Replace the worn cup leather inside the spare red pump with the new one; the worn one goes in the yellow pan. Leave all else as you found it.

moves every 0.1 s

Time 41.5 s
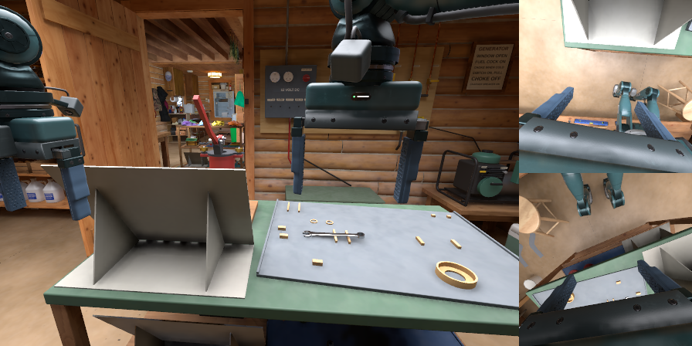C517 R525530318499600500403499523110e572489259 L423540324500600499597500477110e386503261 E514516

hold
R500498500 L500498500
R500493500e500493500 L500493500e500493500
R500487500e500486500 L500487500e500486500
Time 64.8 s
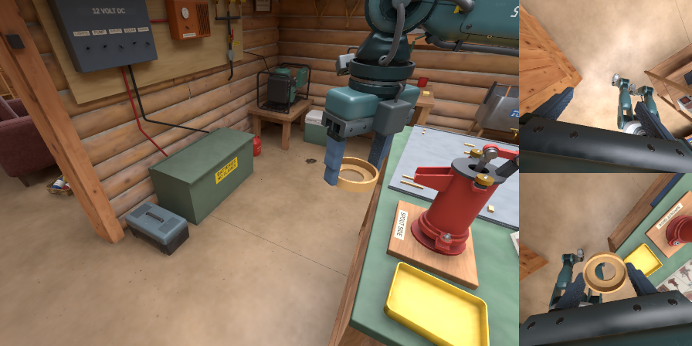C535 R533554323500600500591500540071e601508293 L388532282500600499598500521110e379495214 E489534

B545527469
B542526471
B539525473
B537523475
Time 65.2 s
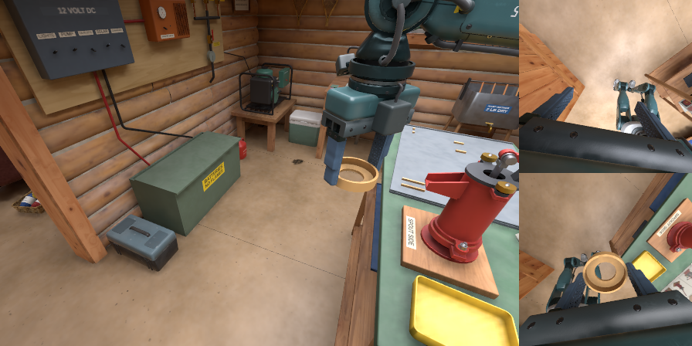C535 R533554323500600500591500540071e602508292 L388532282500600499598500521110e382495210 E489534

B534521476
B531519478
B528518480
B525516483
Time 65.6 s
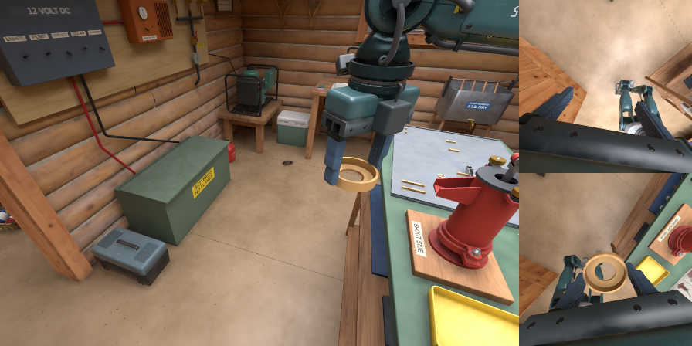C535 R533554323500600500591500540071e601508293 L388532282500600499598500521110e380495212 E489534

B521514485
B518511487
B515509490
B512508492
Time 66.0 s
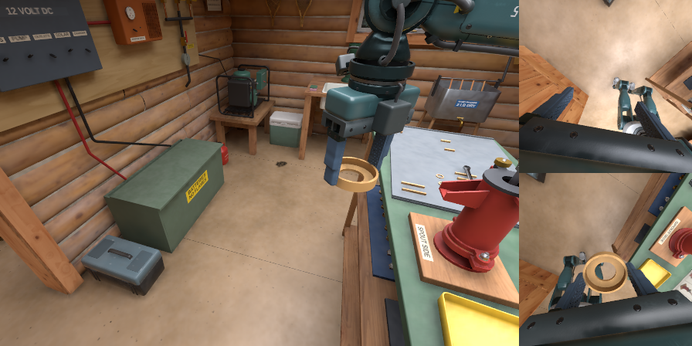C535 R533554323500600500591500540071e602508293 L388532282500600499598500521110e382495210 E489534

B508506494
B505503496
hold
hold
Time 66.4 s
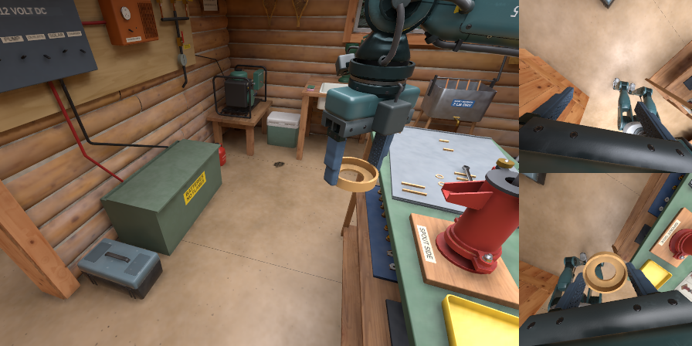C535 R533554323500600500591500540071e602508293 L388532282500600499598500521110e382495210 E489534

hold
hold
hold
hold
hold
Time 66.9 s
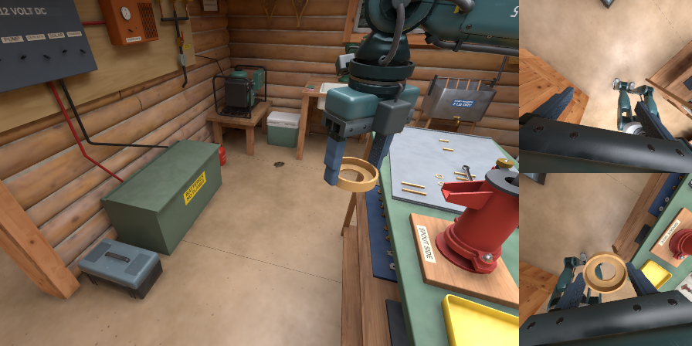C535 R533554323500600500591500540071e602508293 L388532282500600499598500521110e381495210 E489534

B501501497
B504504492
B507506486
B510509481
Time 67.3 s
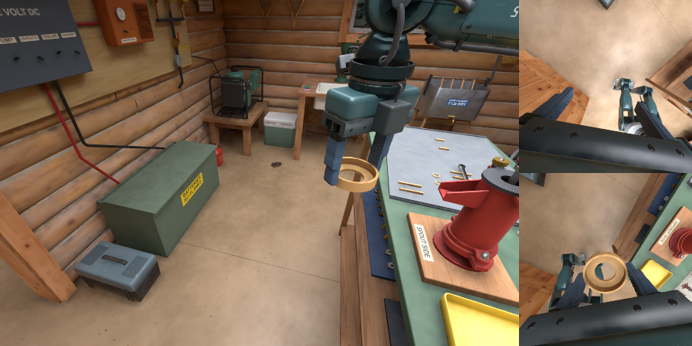C535 R533554323500600500591500540071e602508293 L388531282500600499598500521110e381495210 E489534

B512511476
B515513471
B517515466
B520517461
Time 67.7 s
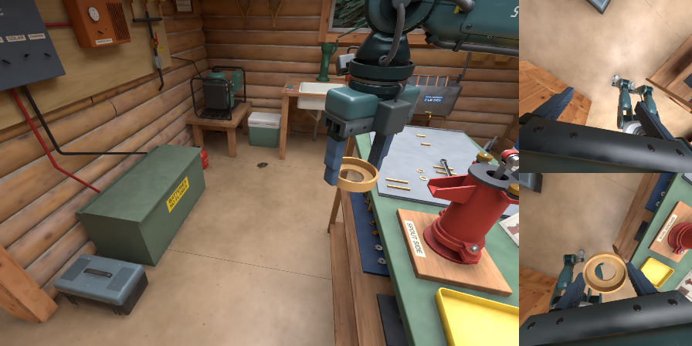C535 R533554323500600500591500540071e602508293 L388532282500600499598500521110e381495210 E489534

B522520455
B525522451
B527523447
B529524443
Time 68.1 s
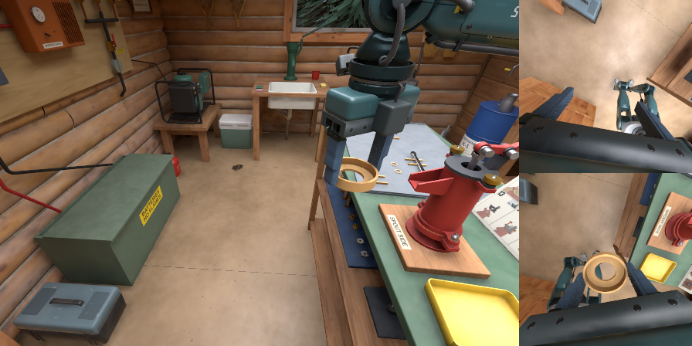C535 R533554323500600500591500540071e602508293 L388532282500600499598500521110e382495210 E489534

B531526438
B534528435
B536530431
B537531428
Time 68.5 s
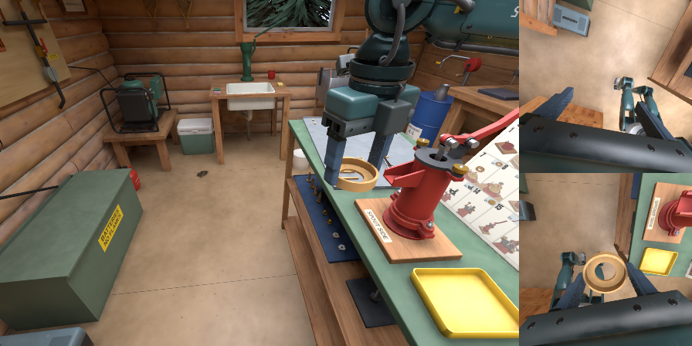C535 R533554323500600500591500540071e602508293 L388532282500600499598500521110e382495210 E489534

B538532425
B540533422
B542534420
B543534418
